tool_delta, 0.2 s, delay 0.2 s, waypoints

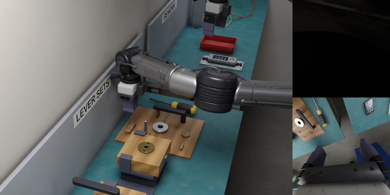R 269 548 1375, 0 100 0, 55 0 84, 94. L -34 728 1109, 0 100 0, 33 0 94, 22. Camera 861, 1 53 85, 100 -3 0

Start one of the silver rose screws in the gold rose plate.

R500500500500500500500 L511515561500500498500
